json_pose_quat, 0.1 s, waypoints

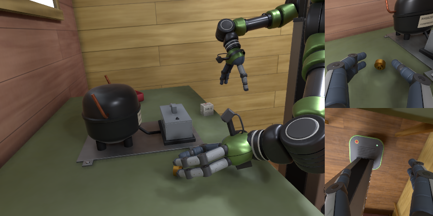R 160 -156 911, 0 0 -100, 26 -97 0, 126, tips 0 -75 146, 12 74 147, -12 74 147. L 489 350 886, 95 -20 -25, -26 -93 -25, 57, tips 0 38 145, 12 -36 146, -12 -37 146. Base. Camera 564 766 1154, -8 -94 -32, -99 11 -8
{"right": {"position": [0.160, -0.156, 0.911], "rotation": [0.001, 0.992, 0.129, 0.000], "gripper": 0.126, "thumb": [0.000, -0.075, 0.146], "index": [0.012, 0.074, 0.147], "middle": [-0.012, 0.074, 0.147]}, "left": {"position": [0.489, 0.350, 0.886], "rotation": [0.015, -0.768, 0.182, -0.613], "gripper": 0.057, "thumb": [0.000, 0.038, 0.145], "index": [0.012, -0.036, 0.146], "middle": [-0.012, -0.037, 0.146]}, "base": [0.000, 0.000, 0.000]}

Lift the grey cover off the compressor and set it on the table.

{"right": {"rotation": [-0.002, 0.991, 0.131, 0.007]}, "left": {"position": [0.488, 0.350, 0.904], "rotation": [0.010, -0.789, 0.173, -0.589], "gripper": 0.060, "thumb": [0.000, 0.039, 0.145], "index": [0.012, -0.038, 0.146], "middle": [-0.012, -0.038, 0.146]}}
